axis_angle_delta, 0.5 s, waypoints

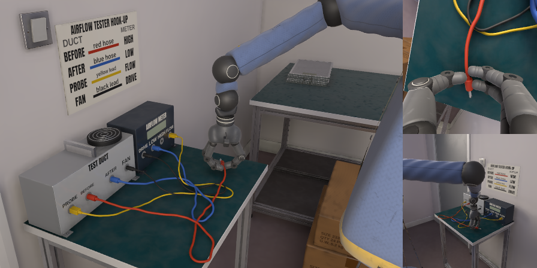R 707 -235 20, 5 -3 -100, 78 62 2, 5, tips 0 -17 159, 15 5 160, -15 15 161. Camera 16 696 685, 59 -69 -42, -76 -65 1

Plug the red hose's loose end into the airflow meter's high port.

position: 4.3 0.7 4.9; rotation: 0.02 -0.03 1.00 18.4; gripper: 0.0; thumb: 0.0 0.7 -0.3; index: 0.0 -0.5 -0.2; middle: 0.0 -0.7 -0.3
